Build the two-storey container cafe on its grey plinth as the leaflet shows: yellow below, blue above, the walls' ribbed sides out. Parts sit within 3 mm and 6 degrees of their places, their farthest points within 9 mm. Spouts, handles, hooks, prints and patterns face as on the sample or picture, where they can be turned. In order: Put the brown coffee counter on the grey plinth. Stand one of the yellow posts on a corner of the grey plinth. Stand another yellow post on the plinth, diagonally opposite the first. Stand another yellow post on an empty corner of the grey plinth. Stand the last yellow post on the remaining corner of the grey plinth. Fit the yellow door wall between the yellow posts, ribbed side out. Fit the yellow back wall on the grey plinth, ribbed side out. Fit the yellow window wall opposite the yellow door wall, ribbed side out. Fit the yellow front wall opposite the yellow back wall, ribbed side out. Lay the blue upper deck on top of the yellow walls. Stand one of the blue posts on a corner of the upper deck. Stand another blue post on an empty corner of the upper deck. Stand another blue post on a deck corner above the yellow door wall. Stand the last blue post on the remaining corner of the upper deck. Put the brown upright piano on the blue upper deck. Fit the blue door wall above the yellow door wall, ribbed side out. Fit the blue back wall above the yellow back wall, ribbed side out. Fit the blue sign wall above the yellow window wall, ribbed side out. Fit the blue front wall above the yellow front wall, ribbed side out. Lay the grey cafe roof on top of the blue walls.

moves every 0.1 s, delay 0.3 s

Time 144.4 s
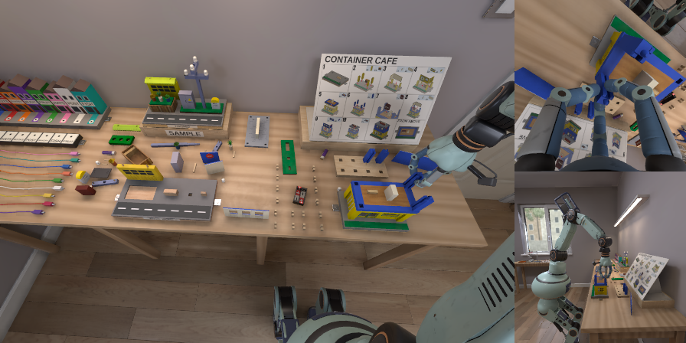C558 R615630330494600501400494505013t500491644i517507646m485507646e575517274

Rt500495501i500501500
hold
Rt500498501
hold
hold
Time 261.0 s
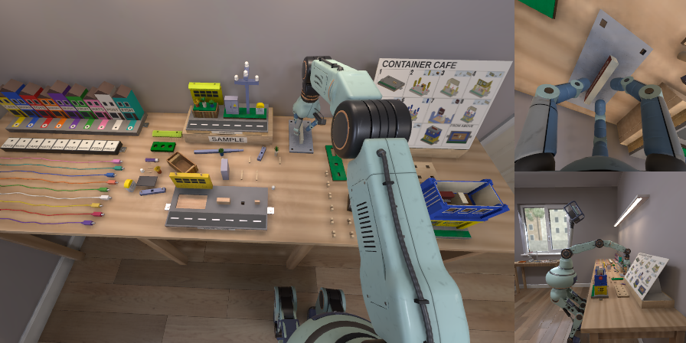C558 R544659403500600503400500506035t500474646i522513646m478513646e548571318

R500503500
hold
hold
hold
Rt500505500i497498500m504498500
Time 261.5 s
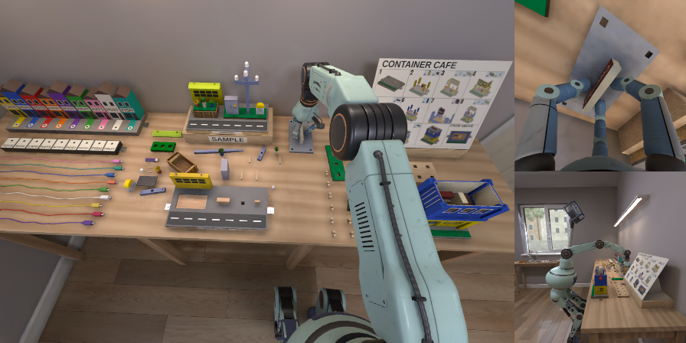C558 R544662403500600503400500506035t500474646i522513646m478513646e548572318

hold
Ri497498500
Rt500505500i497498500m504498500
Rt500504500i497498500m504498500
Rt500505500i497498500m504498500
Rt500505500i496498500m504497500
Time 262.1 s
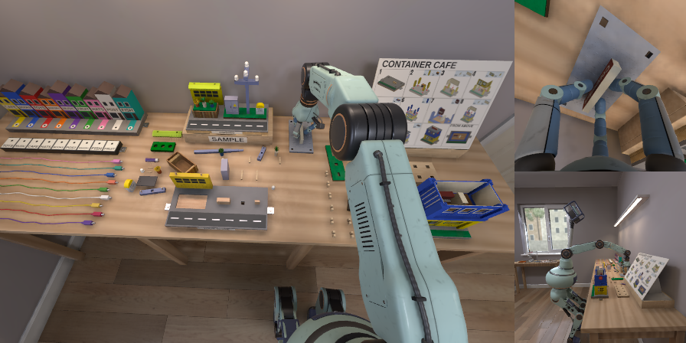C558 R544662403500600503400500506024t500481646i518511646m482510646e548572318

Rt500502500m504497500
Rt500499500i496498500m499500500
Ri496497500m499500500
Ri496497500
Ri496497500
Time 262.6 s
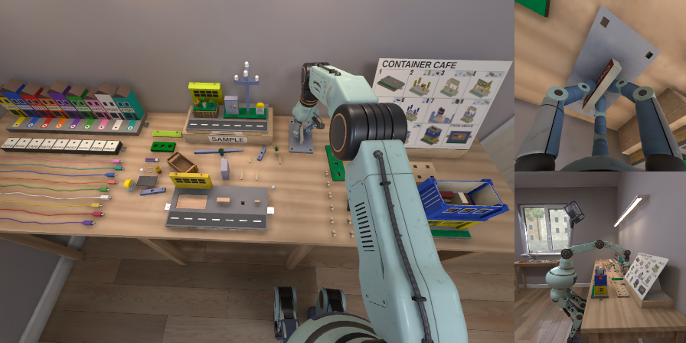C558 R544662403500600503400500506018t500483647i514509647m486509647e548572318

Ri495497500
Rt500504498i497497498m504498498
Rt500509496i492494494m510494495
Rt500514493i487491490m516491491
Rt500514493i487491491m513491492
